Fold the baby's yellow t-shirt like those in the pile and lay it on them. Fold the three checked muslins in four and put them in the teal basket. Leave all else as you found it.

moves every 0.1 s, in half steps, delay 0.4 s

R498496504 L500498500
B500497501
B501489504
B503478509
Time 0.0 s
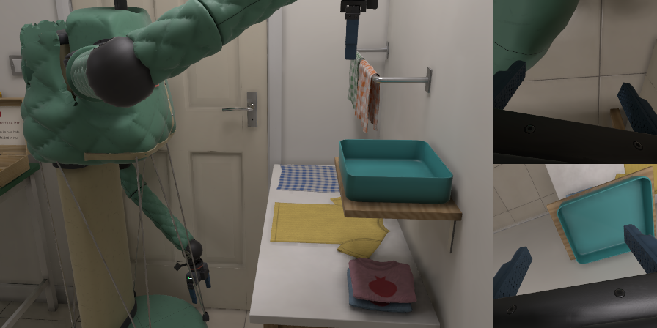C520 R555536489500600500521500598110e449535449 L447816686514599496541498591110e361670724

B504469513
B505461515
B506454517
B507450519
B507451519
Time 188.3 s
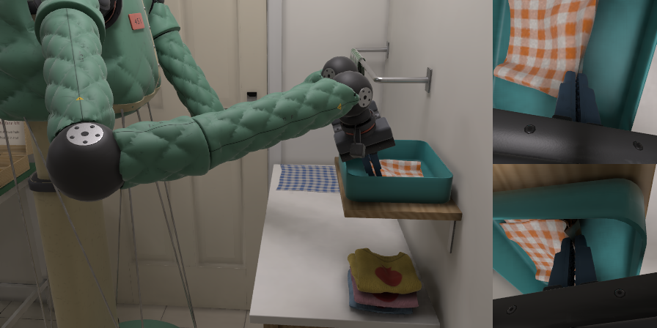C520 R572602487536590523407535510004e442561413 L574602514529587459407535509002e482618614

hold
hold
hold
hold
R497496502
hold
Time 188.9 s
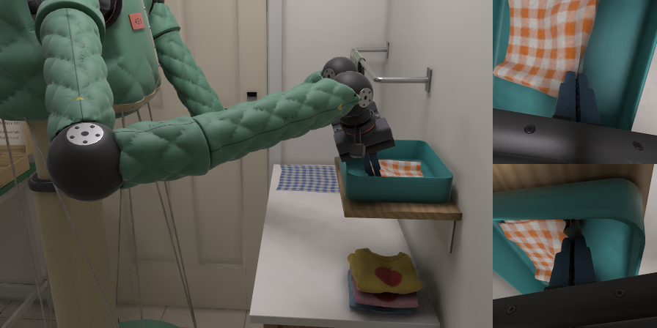C520 R572602487535590524406534510002e442561413 L574602514528587460407535509002e482618614

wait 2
R492498503501500509500 L490498504500500512500e529484505
R486500504502500518500 L486500504501500521500e542476511
R484502505503500524500 L487500506503500524500e538476500
R485502507502500522500 L487502506502502522500e530478496
R490498504499500514500 L488500503501502516500e522484498
hold
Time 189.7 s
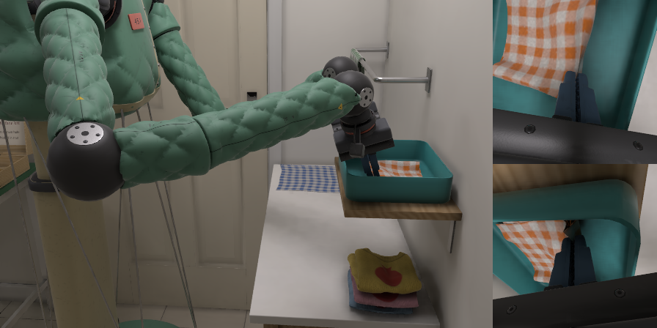C520 R570602487532592524405530510002e442561413 L573602514524588460405530509002e483617615

hold
hold
hold
hold
R501498502
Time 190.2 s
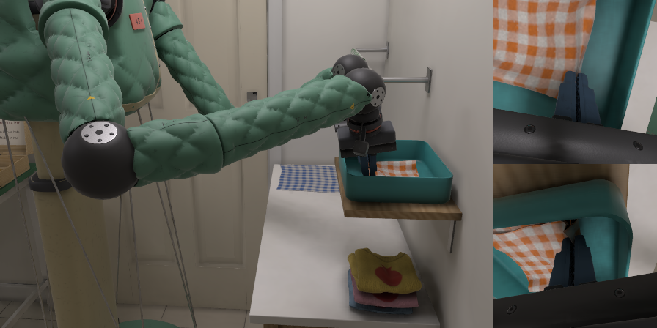C520 R569603487519595525402517510002e446561415 L571603514512591461402517510002e489614617

hold
R498498501
hold
hold
hold
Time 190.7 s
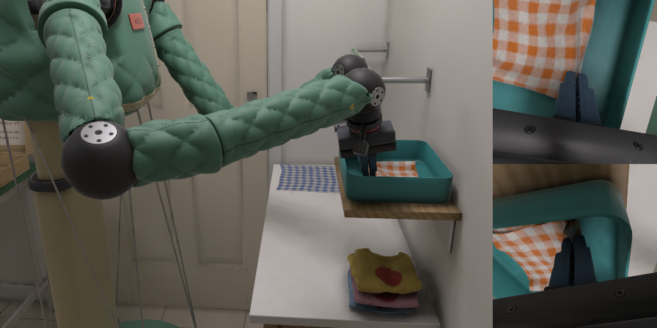C520 R569603487519595525402517510002e446561415 L571603514512591461402517510002e489614617

R498496504500500500510 L499496503500500500510
R498496504500500500506 L499496503500498500506
hold
hold
hold
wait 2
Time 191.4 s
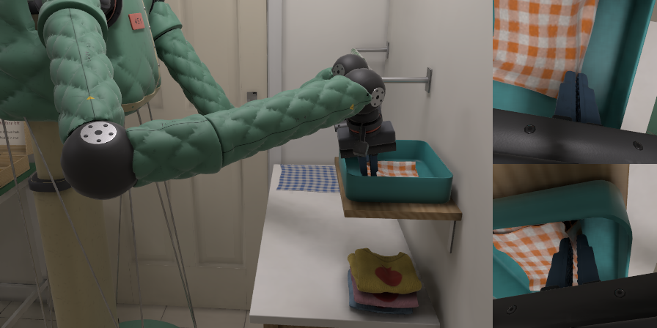C520 R569603487519595525402517510011e446561415 L571603514512591461402517510006e489614617

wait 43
R498496501500500500506 L498496504499500498507
R497494502 L497494502
R497490502500500500510 L497490502500500500511
R498486504499500498500 L497486502
R497478502500500496500 L495478503501500497500
R495468503 L495468503500500496500
R495458503500500496505 L495458503499500494505
R495452503499500491500 L495452503499500491500
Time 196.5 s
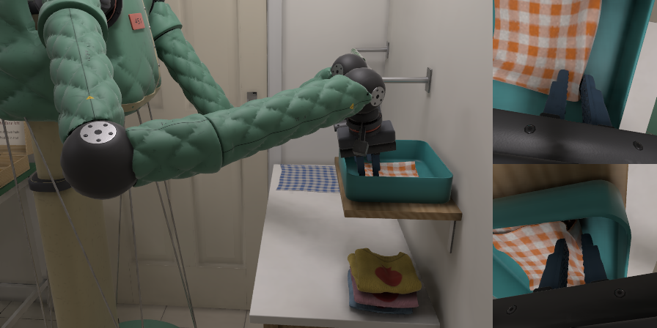C520 R568603487519595525402517510017e446561415 L571602514512591461402518510017e489614616

R493448504498500485505 L492448503499500487506
R489442505497500480500 L488442503498502478500e517490508
R484436505497500476506 L484438505498502473505e518492515
R482432504498500473500 L483432506498500473500e518492510
R483444503498500478500 L483444503497500480500e513492502
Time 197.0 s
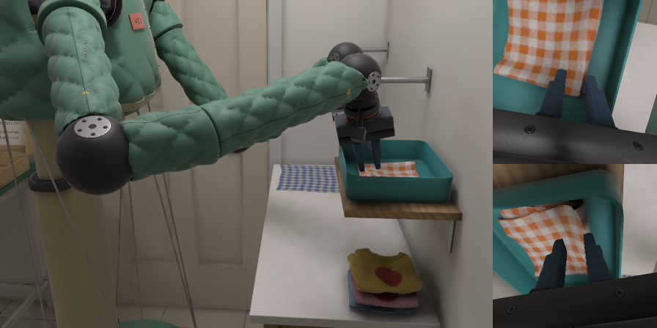C520 R568595487524594525403522510022e445558413 L570594514516590461403522510022e490613616

R490472504 L492472503e508492497
L499494503499500498500
L501500502
hold
hold
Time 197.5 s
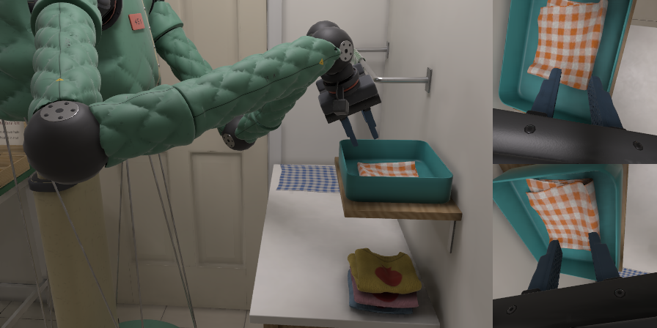C520 R564579488543588523410541510033e437551408 L567579515534584459410542509033e493612619

R495494503
R493492504 L492494503
hold
hold
hold
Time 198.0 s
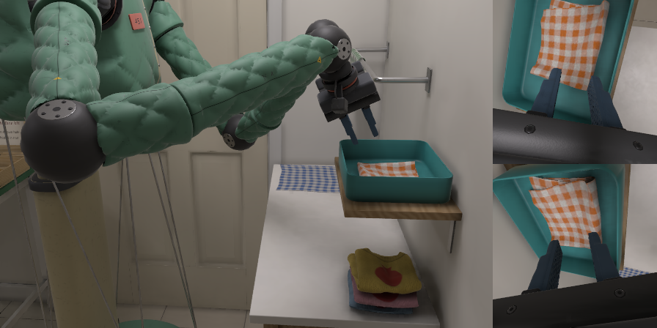C520 R565579488543587523410542510033e436551407 L567578515535584458410542509033e493612619

R490480518500498488503 L492482533500498488503
R482464535501498478504 L485466563501498478504
R477458547499498472500 L482460582500498474500e505514570
R480464552499498472500 L485462582499498472500e506510571
R489472554500498474500 L492470582500498474500e503512573
